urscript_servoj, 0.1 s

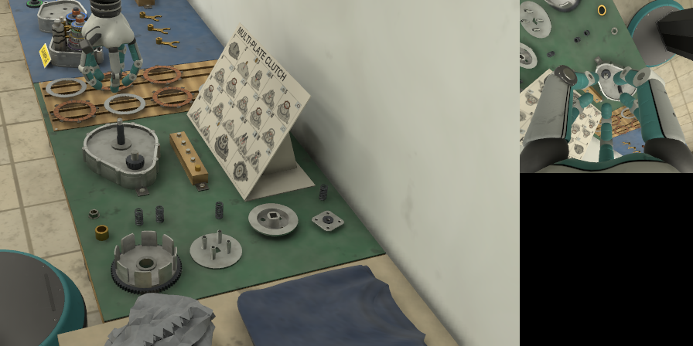R joints 44 16 119 0 45 -134, 383 -311 1126, 0 0 -100, 0 100 0, 45, tips 0 -31 147, 29 -9 147, 18 25 147, -18 25 147, -29 -9 147. Torso joints 844. Base. Camera 136 -1661 1859, 33 74 -58, 93 -37 6
servoj([0.7679, 0.2850, 2.0800, -0.0007, 0.7773, -2.3384])
rq_move(182)
set_thumb([0.000, -0.031, 0.147])
set_index([0.029, -0.009, 0.147])
set_middle([0.018, 0.025, 0.147])
set_ring([-0.018, 0.025, 0.147])
set_little([-0.029, -0.009, 0.147])
set_torso([0.844])
set_base([0.000, 0.000, 0.0000])

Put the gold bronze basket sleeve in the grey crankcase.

servoj([0.7686, 0.2842, 2.0798, -0.0007, 0.7783, -2.3390])
set_torso([0.837])
